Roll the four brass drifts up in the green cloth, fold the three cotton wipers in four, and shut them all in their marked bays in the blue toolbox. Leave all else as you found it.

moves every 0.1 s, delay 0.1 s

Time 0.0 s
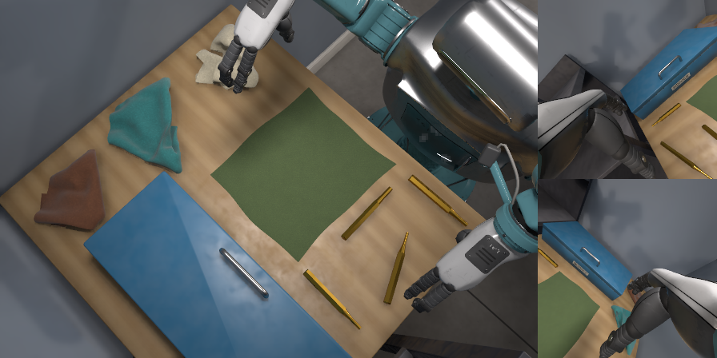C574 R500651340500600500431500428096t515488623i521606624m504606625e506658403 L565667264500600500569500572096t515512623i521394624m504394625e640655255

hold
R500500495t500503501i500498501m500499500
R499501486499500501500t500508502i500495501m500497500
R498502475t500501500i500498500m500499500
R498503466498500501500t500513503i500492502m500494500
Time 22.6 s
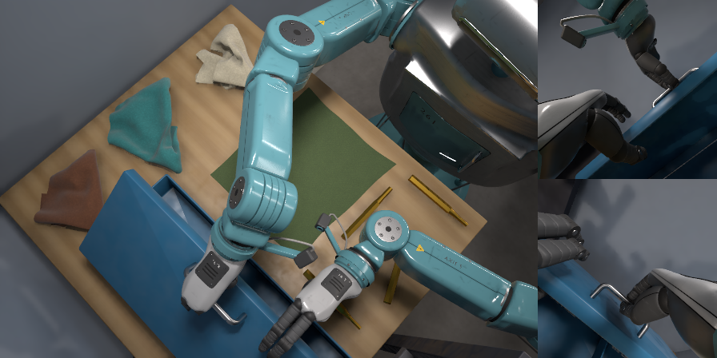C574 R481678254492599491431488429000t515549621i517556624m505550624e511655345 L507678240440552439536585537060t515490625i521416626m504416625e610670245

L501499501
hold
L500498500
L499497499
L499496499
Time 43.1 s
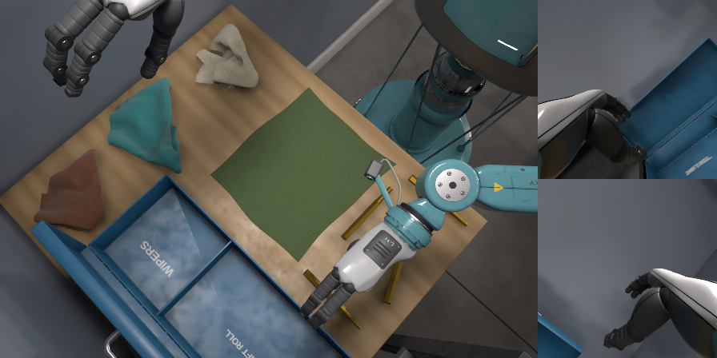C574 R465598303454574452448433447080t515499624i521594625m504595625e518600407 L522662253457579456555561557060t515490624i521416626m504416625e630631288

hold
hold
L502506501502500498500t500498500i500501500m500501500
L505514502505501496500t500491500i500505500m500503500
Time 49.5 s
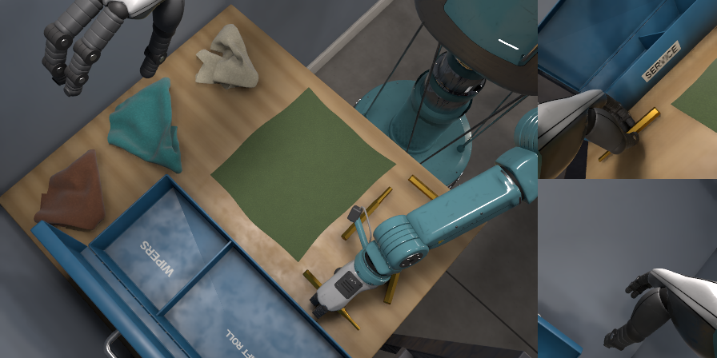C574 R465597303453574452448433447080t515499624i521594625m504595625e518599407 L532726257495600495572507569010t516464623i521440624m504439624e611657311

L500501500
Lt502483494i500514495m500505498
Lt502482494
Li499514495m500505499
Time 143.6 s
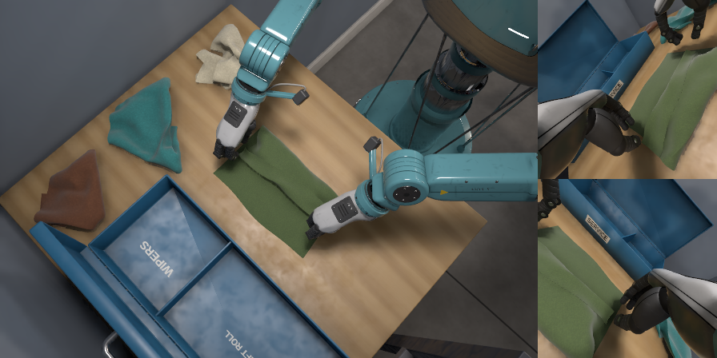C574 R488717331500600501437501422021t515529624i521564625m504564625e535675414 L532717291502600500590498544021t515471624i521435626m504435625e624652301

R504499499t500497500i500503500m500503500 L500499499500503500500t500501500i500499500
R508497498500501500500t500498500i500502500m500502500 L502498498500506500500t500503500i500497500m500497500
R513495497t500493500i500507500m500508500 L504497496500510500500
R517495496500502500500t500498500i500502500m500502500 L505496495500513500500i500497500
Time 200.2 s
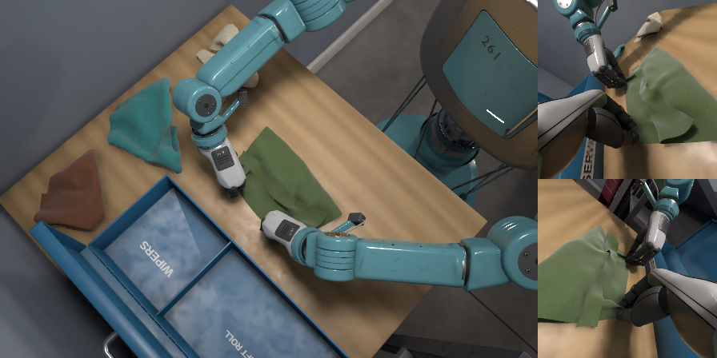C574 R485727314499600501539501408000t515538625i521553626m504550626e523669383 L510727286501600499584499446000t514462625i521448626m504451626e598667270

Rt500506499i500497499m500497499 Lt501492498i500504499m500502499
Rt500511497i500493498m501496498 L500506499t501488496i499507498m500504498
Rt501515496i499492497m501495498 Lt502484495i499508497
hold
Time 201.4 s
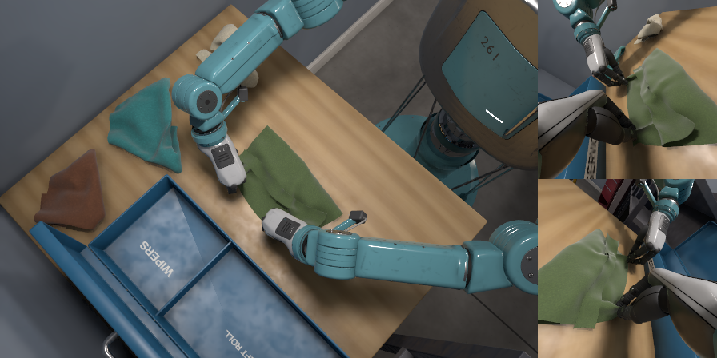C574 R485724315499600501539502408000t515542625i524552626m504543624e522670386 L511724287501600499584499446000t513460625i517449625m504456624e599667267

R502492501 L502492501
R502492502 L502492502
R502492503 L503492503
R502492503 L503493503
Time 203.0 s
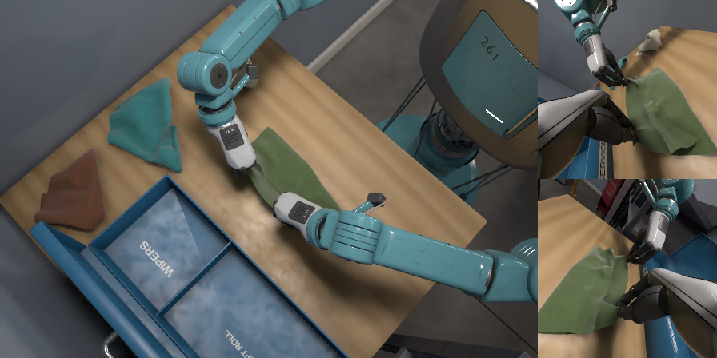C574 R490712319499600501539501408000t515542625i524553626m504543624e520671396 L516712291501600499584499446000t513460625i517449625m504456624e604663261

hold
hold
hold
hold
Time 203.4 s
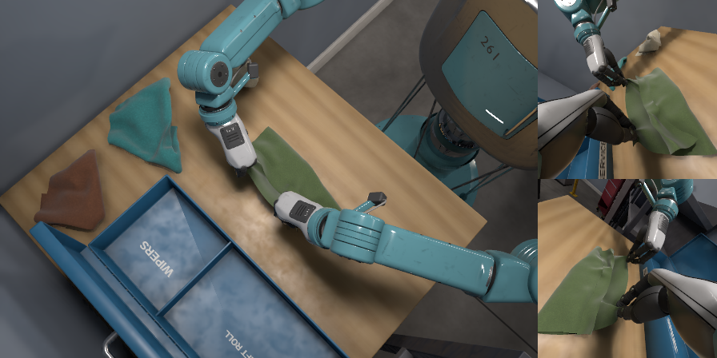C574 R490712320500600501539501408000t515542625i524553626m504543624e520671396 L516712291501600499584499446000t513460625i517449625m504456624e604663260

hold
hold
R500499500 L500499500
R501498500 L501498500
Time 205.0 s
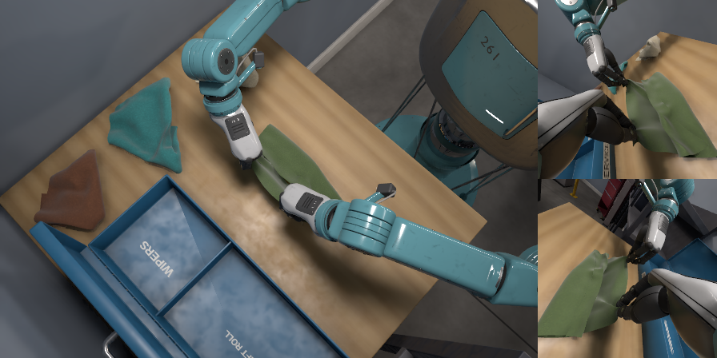C574 R493706322499600501539501408000t515543625i524553626m504543624e519671400 L518706294501600499584499446000t513460625i517449625m504456624e605661258

L502498502
R501498501 L501498501
hold
hold
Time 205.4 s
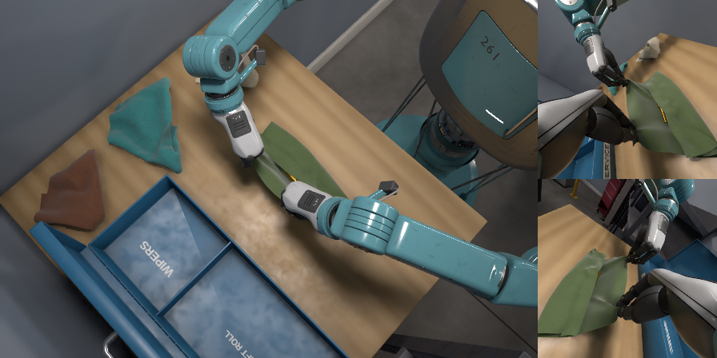C574 R494705322499600501539501408000t515543625i524553626m504543624e519671401 L519705294501600499584499446000t513460625i517449625m504456624e605661258

hold
hold
hold
hold
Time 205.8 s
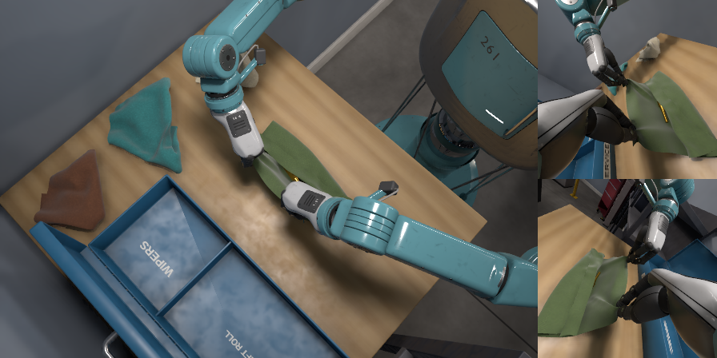C574 R494705322500600501539501408000t515543625i524553626m504543624e519671401 L519705294501600499584499446000t513460625i517449625m504456624e605661258

R502499501 L502499502e501496498
R504497503 L504497504
R506495506 L507495505
R508494507 L509494507
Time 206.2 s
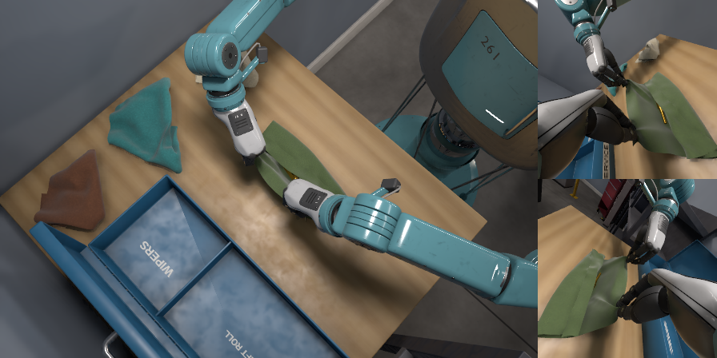C574 R495704324499600501539501408000t515543625i524553626m504543624e519671403 L521704295501600499584499446000t513460625i517449625m504456624e606660257

R509494508 L509494508
R509495508 L509495508
R509496509 L509496508
R510497509 L510497508
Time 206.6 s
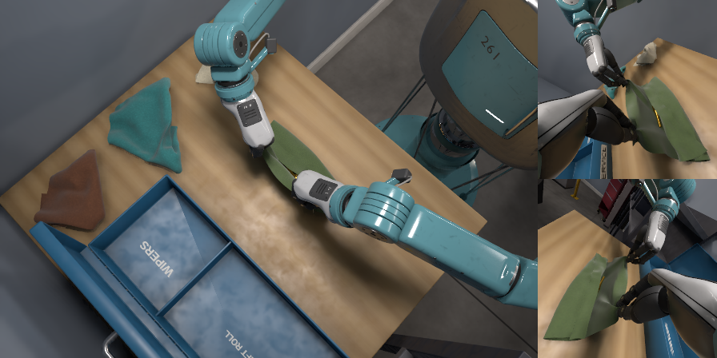C574 R499702327499600501539501408000t515543625i524553626m504543624e519672408 L524702299501600499584499446000t513460625i517449625m504456624e608659255

R510497509 L510497509
R510498509 L510497509
R510498508 L510498509
R510498508 L510499508
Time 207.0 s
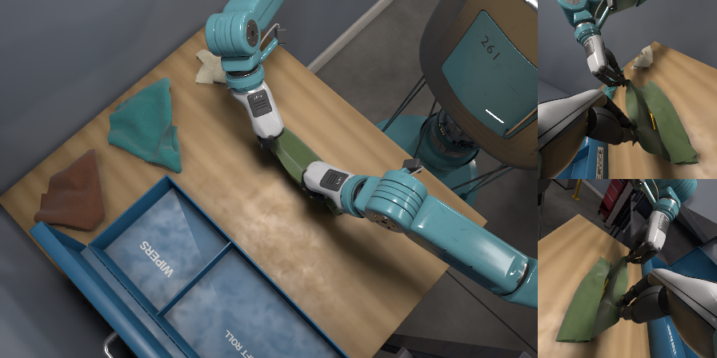C574 R503701331499600501539501408000t515543625i524553626m504543624e520673413 L529701303501600499584499446000t513460625i517449625m504456624e610659254

R510498509 L510499508
R510499509 L510499509
R510500509 L510500509
R510501509e500499512 L510501508
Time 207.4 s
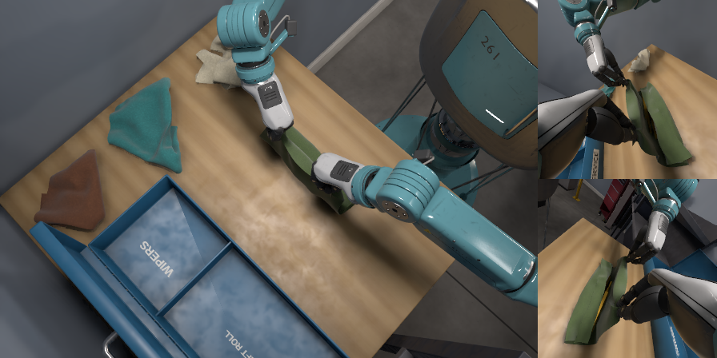C574 R508700335499600501539501408000t515543625i524553626m504543624e520674417 L533700306501600499584499446000t513460625i517449625m504456624e611660253

R509502508 L510502509
R509503508 L510503509
R510504509 L509504509e502499499
R510504509 L509504508
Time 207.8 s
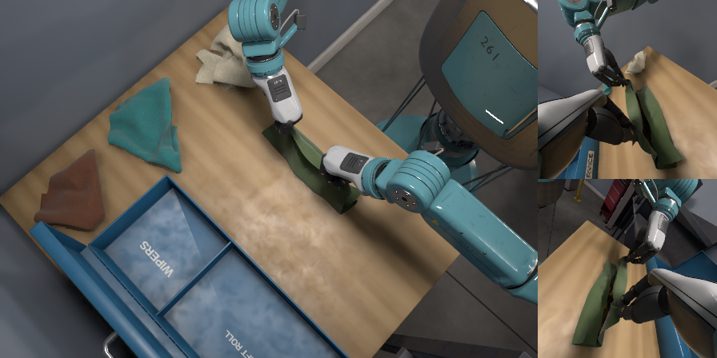C574 R512702338499600501539501408000t515543625i524553626m504543624e521674423 L537702310501600499584498446000t513460625i517449625m504456624e613661252

R509504508 L509504508
R509505508 L510505508
R509506508 L509506508
R508506507 L508506507
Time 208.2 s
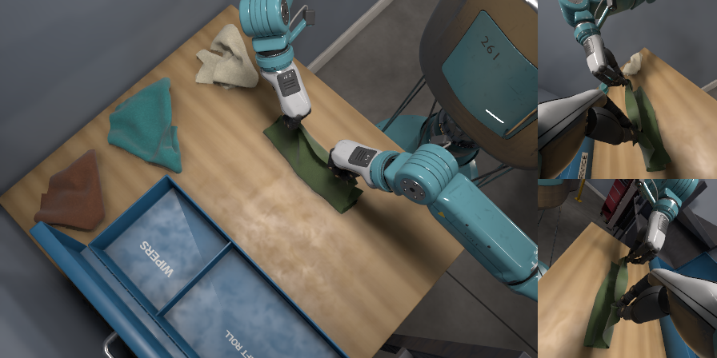C574 R516704342499600501539501408000t515543625i524553626m504543624e523675427 L541704313501600499584499446000t513460625i517449625m504456624e614662252

R507507506 L507507506
R506507506 L506506505
R505505505 L505505504
R503503503 L503504503
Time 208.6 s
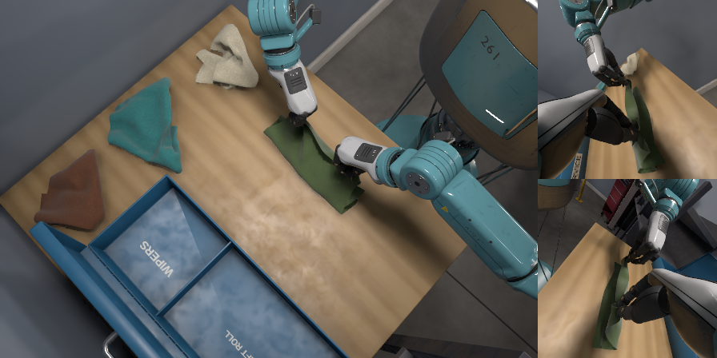C574 R518706344499600501539501408000t515543625i524553626m504543624e524676431 L544706315501600499584499446000t513460625i517449625m504456624e615664252

L502502502
R500501500
hold
hold
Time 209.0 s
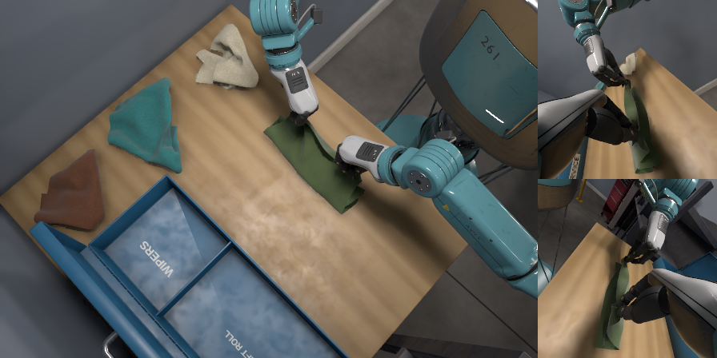C574 R519707344499600501539501408000t515543625i524553626m504543624e525676431 L544707316501600499584499446000t513460625i517449625m504456624e615664252

hold
hold
hold
hold
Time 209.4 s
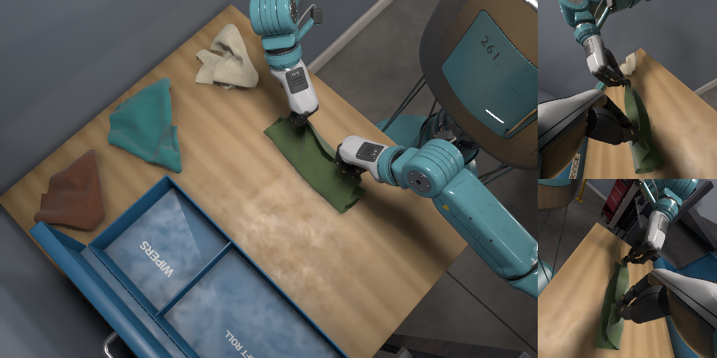C574 R519707344500600501539501408000t515543625i524553626m504543624e525676431 L544707316501600499584499446000t513460625i517449625m504456624e615664252

hold
hold
hold
hold
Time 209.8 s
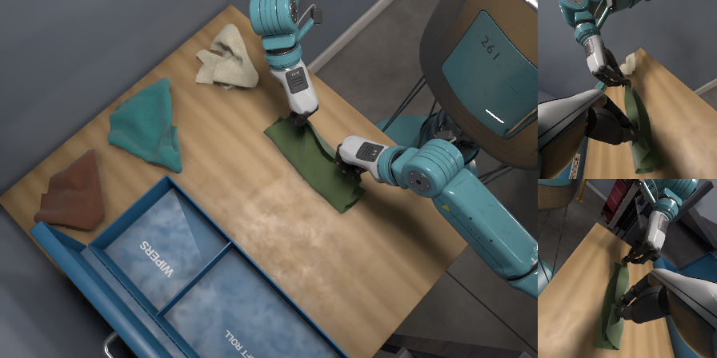C574 R519707344500600501539501408000t515543625i524553626m504543624e525676431 L544707316501600499584499446000t513460625i517449625m504456624e615664252

hold
hold
R501501501499500502500 L501501501498500502500
R502501502497500504500 L502502502496500504500
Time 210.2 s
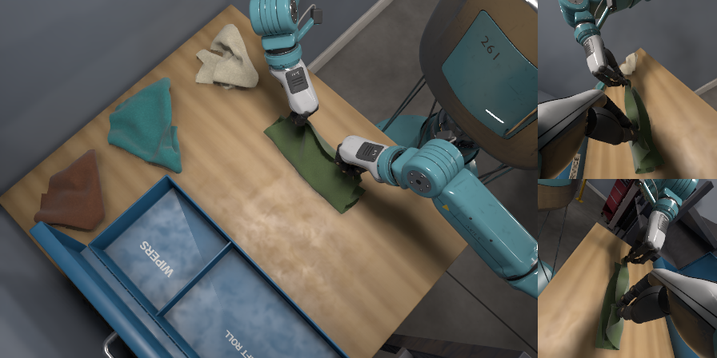C574 R519707344498600501539501408000t515543625i524553626m504543624e525676431 L544707316500600498584499446000t513460625i517449625m504456624e615665252

R503502503495500506500 L503503502494500506500
R504504503493500508500 L503504503493500507500
R504505504492500509500 L504505503493500508500
R504504504492500509500 L504505504493500509500
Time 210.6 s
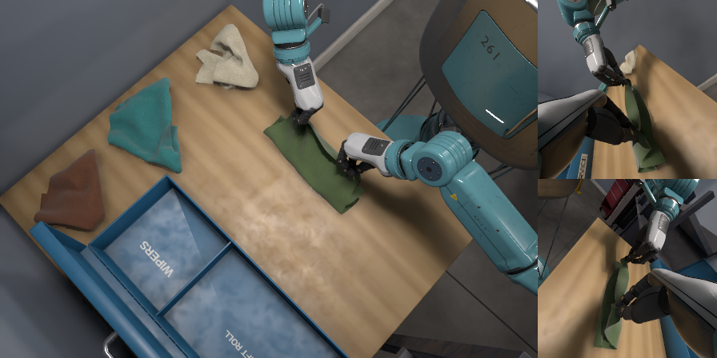C574 R520708345487599491539497408000t515543625i524553626m504543624e528677438 L545709317490599489584502446000t513460625i517449625m504456624e616666252

R504505503492500508500 L504504503492500509500
R503506503492500508500 L504505504492501509500
R503506504493500509500 L504505504492500509500
R504505503493500509500 L504506504492500508500
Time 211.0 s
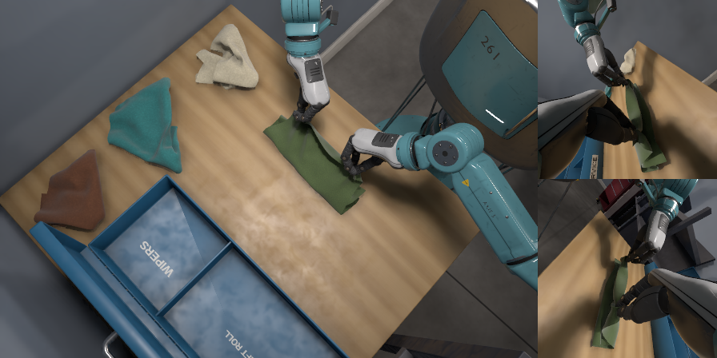C574 R521711346475595481540492409000t515543625i524553627m504543624e532676446 L546710318477595478583507445000t513460625i517449625m504456624e617670253

R504506503492500509500 L504506503492500508500
R503506503492499508500 L503506502492500509500
R503506503492500508500 L503506503493500509500
R503507503492500509500 L503507503493500509500
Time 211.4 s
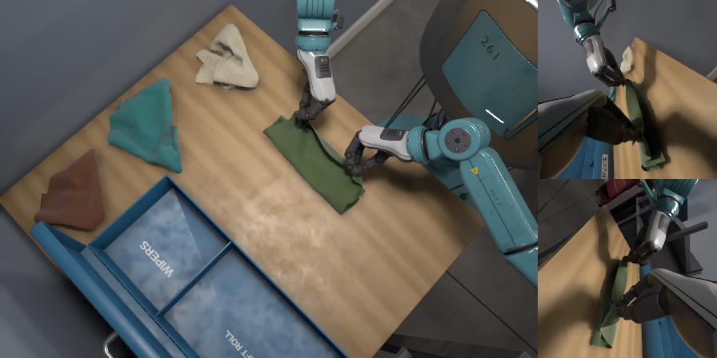C574 R522713347464588470542487410000t515543625i524553627m504543624e537676453 L547713319465588468582512444000t513460625i517449625m504456624e617675256

R504507503492500509500 L504507503492500508500e501509505
R503507503493500509500 L503507503492500509500e500508505
R503507503493500509500 L503508503492500509500e501510506
R503508503492500509500 L503508503492500508500e503512507
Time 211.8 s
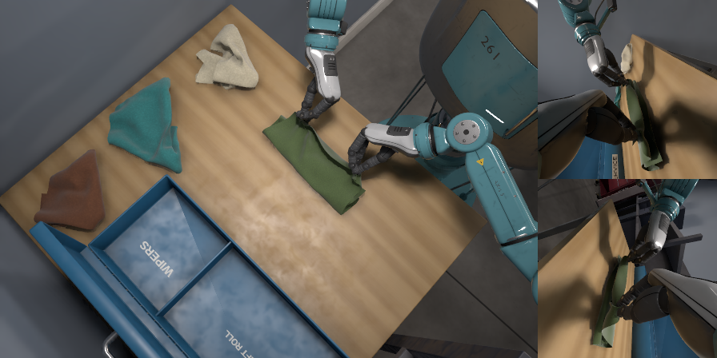C574 R523715348453579461544482412000t515543625i524553627m504543624e542676458 L548716320455579458580516443000t513460625i517449625m504456624e618679258

R503509503492500509500 L503508502492500508500e504512507
R504510503493500508500 L504510503492500509500e504512507
R503511503493500508500 L504511503492500509500e504513507
R503511503492500509500i496483493 L503511503493500509500
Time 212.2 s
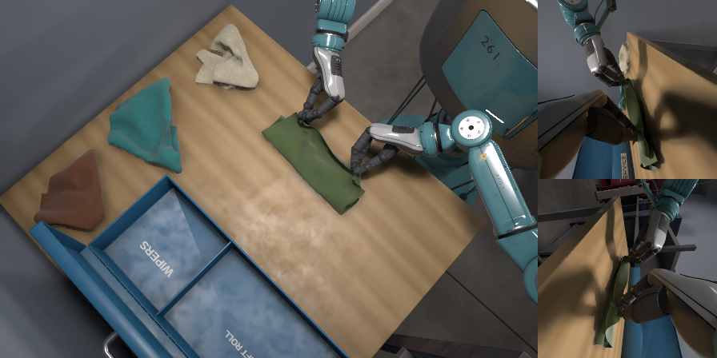C574 R524719349444567452546478414000t515543624i524553627m504543624e550679462 L549719320445567450578519440000t513460625i517449625m504456624e620684261

R503511503493500508500 L503512503493500508500
R503511503494500507500t502519492 L503511503494500506500
R502509502496500505500i492488495 L502508502496500505500
R502507501497500503500 L502506501497501504500
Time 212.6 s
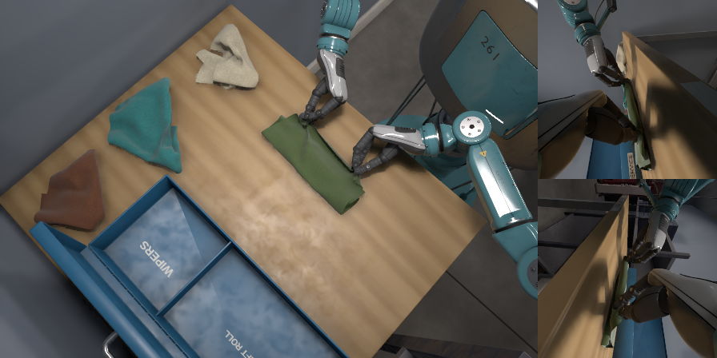C574 R525723350437557447549475416000t515545624i527550626m504544624e557683463 L550723321439557445576522439000t513460625i517449625m504456624e621689264

hold
R501501500500500501500i495486494
R500500500t504517493
hold
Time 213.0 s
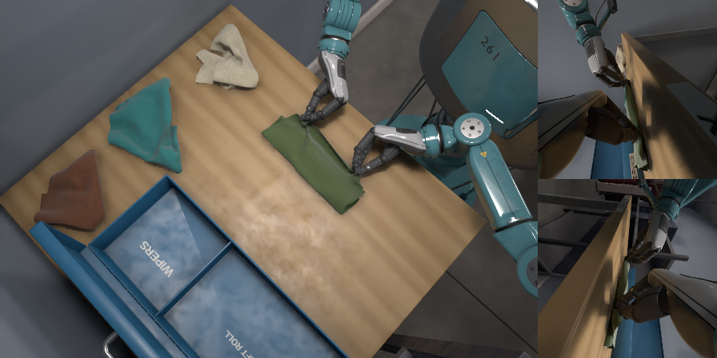C574 R525724350436555446549475417000t513545624i525551626m503544624e558684463 L551724321438555444575522438000t513460625i517449625m504456624e622689265

hold
R501501501500499500500 L501501501500502500500
R502501503 L503501502500505500500
R502501503500498500500 L505501503500508500500
R503501503500497500500 L506502504500509500500
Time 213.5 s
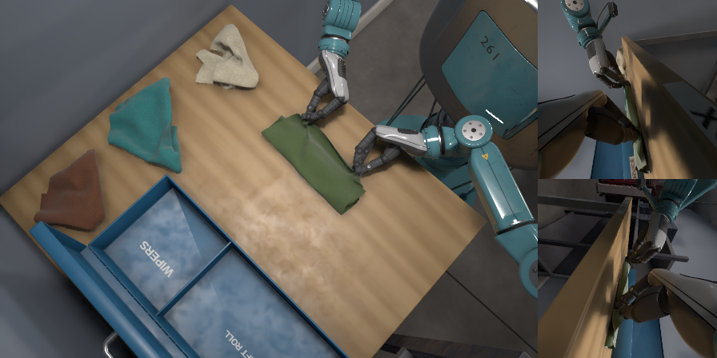C574 R526724351437555445551475418000t513546624i525551626m503544624e557682464 L552724322434555448571522433000t513460625i517449625m504456624e623688262

R503502503500497500500 L506503504500509500500
R503502503 L506502503500509500500e502491490
R503502503500498500500 L505502503500508500500
R503501503500498500500 L504502502500506499500
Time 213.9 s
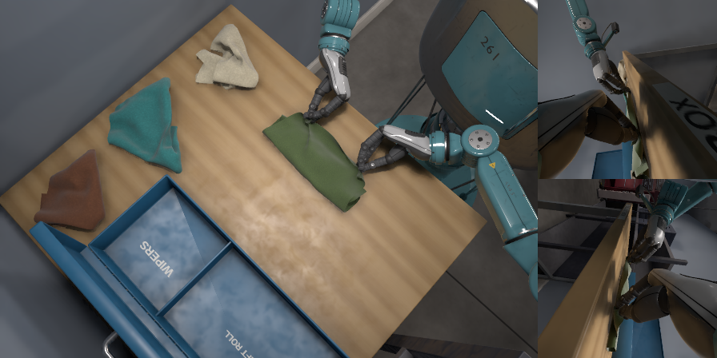C574 R527725352439555443554475419000t513546624i525551626m503544624e555680465 L554725324428555457562522425000t513460625i517450625m504456624e624685259

R501500502500498499500 L503501501500503499500
hold
R500500500500500500500
hold
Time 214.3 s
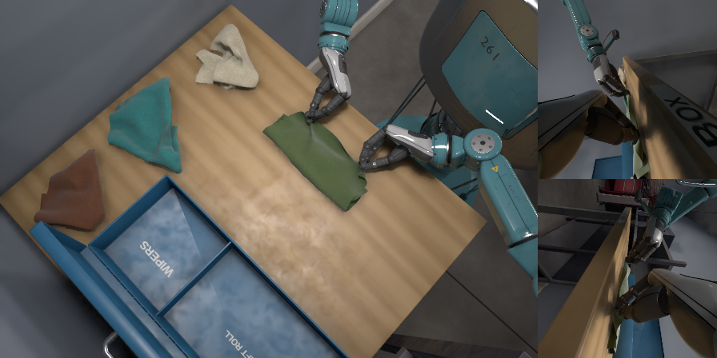C574 R527725352440555442555475420000t513545624i525551626m503544624e554678465 L554725324427555459560522423000t513460625i517450625m504456624e625684258

hold
hold
hold
hold
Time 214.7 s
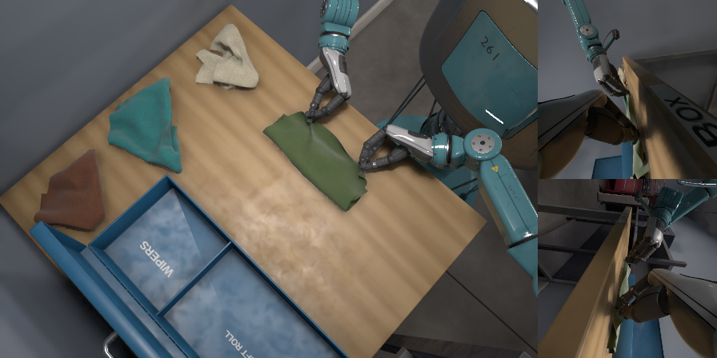C574 R527725352440555442555475420000t513545624i525551626m503544624e554678465 L554725324427555459560522423000t513460625i517450625m504456624e625684258

hold
hold
hold
hold
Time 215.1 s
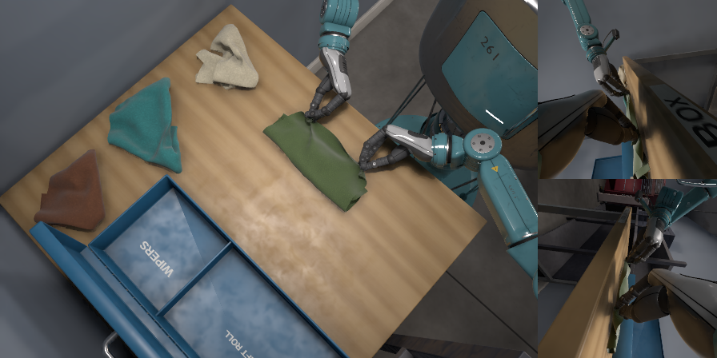C574 R527725352440555442555475420000t513545624i525551626m503544624e554678465 L554725324427555459560522423000t513460625i517450625m504456624e625684258

hold
hold
hold
hold
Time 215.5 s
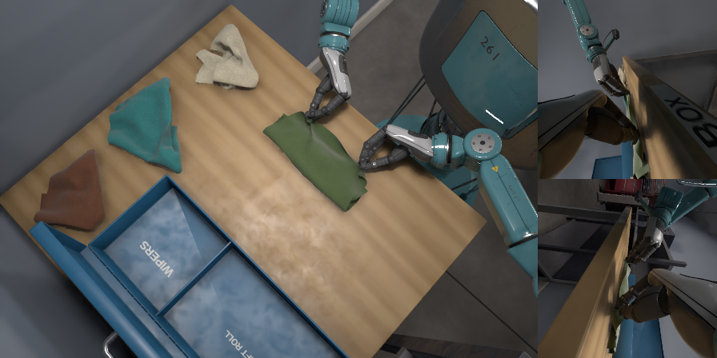C574 R527725352440555442555475420000t513545624i525551626m503544624e554678465 L554725324427555459560522423000t513460625i517450625m504456624e625684258

hold
hold
hold
hold
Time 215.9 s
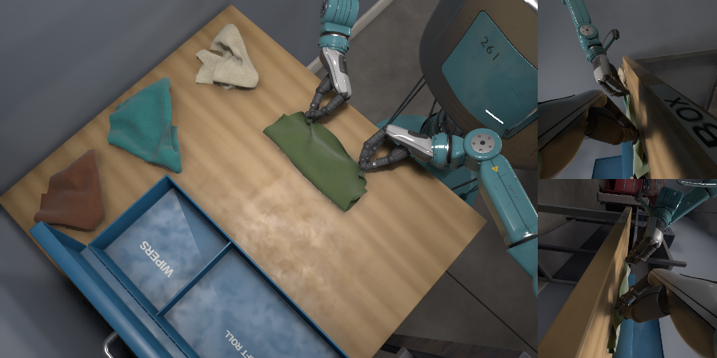C574 R527725352440555442555475420000t513545624i525551626m503544624e554678465 L554725324427555459560522423000t513460625i517450625m504456624e625684258

hold
hold
hold
hold
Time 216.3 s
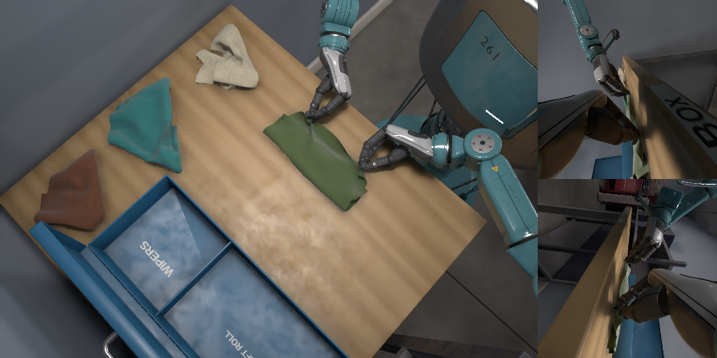C574 R527725352440555442555475420000t513545624i525551626m503544624e554678465 L554725324427555459560522423000t513460625i517450625m504456624e625684258

Rt503510496i495490496m501500499 Lt504484494i503509496m500499499
Rt502497499i496501498m500509501 Lt503497497i503499499m499491501
Rt502488500i498510500m500511500 Lt502506499i502488501m500488501
Rt502486501i498509499m500511501 Lt501506499i501487500
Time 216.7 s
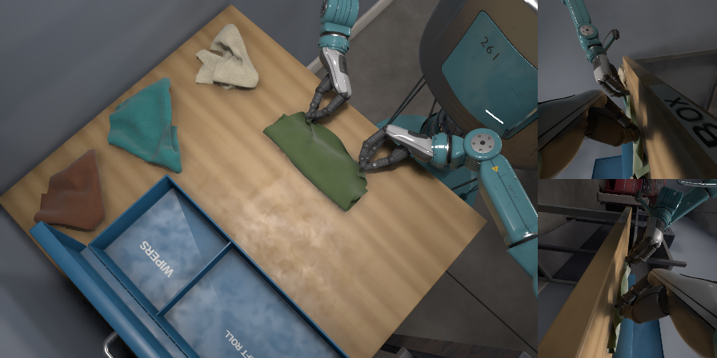C574 R527725352440555442555475420000t514544623i522556626m504550624e554678465 L554725324427555459560522423000t514462624i520449626m503449624e625684258

Rt501485502i498507499m500510501 Lt502507500i501487499m501490501
Rt500494501i499503499m500507501 Lt501504500i501494499
Lt500501500i500499500
Rt500501500i500499500 Lm500498500
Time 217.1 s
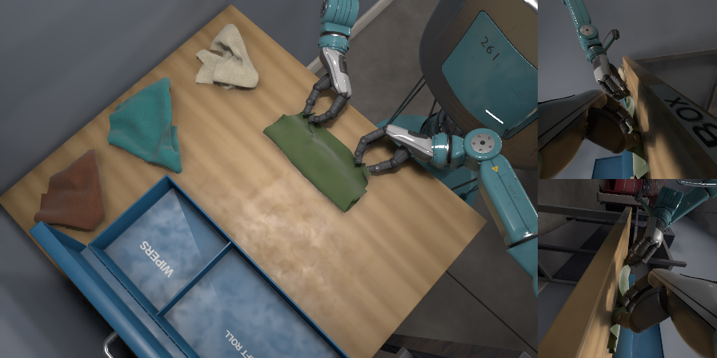C574 R527725352440555442555475420015t515531624i521562625m504560625e554678465 L554725324427555459560522423015t515468624i521437625m504440625e625684258

Li500502500
R501500500501500499500t500501500 L500500501501500500500
R502499501501500498500 L501499502502500499500
R502499502502500498500 L502499502502500497500
R502498503503500497500 L503498502503500496500
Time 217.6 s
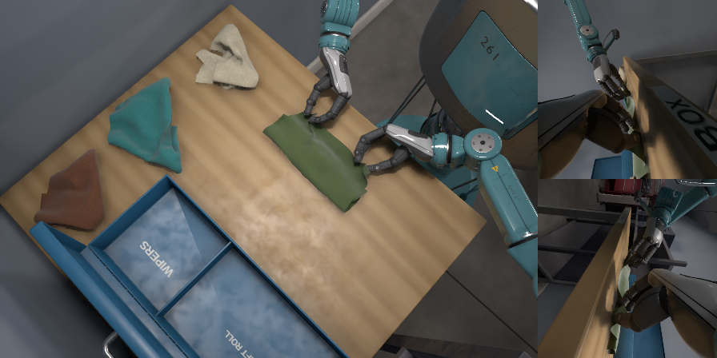C574 R528724352441557442554475420014t515532624i521561625m504561625e554678466 L555725325428557460560523423014t515468624i521439625m504439625e625684258

R502497503504500495500 L503497502504500495500
R502495502505500494500 L502495502505500494500
R501493501506500493500 L501492501506500493500
R500489499507500492500 L499489499507500492500
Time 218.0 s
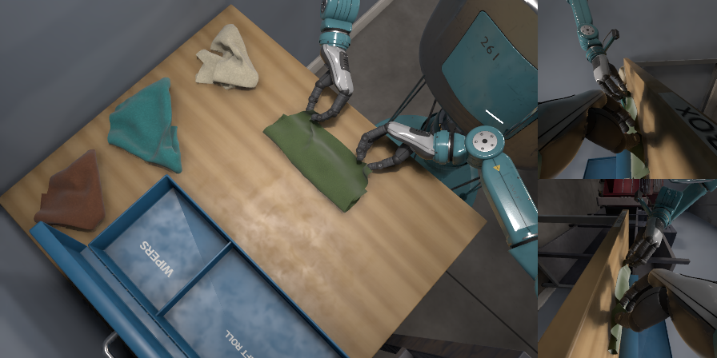C574 R529723354445564446553476418014t515532624i521561625m504561625e550673466 L556724326433565464562523425014t515468624i521439625m504439625e624682256

R498488498507500492500 L498488498507500492500
R499492499505500495500 L498492499505500495500
R500497500 L500497500
R500499500
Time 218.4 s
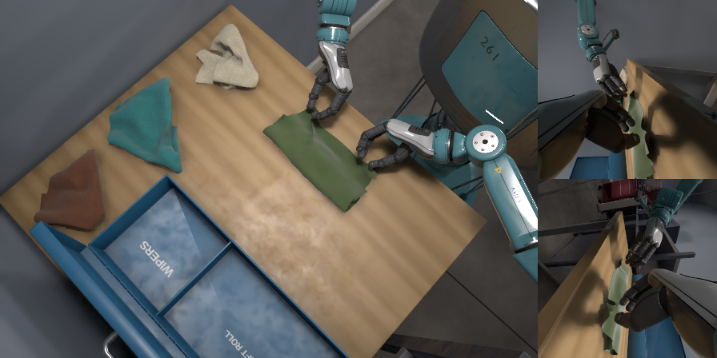C574 R529720353451573452550479416014t515532624i521561625m504561625e545669465 L556720326439573470564523427014t515468624i521439625m504439625e623678254

hold
hold
hold
R499498498501502498500m500501500 L499497498501499497500i500499500e495492498
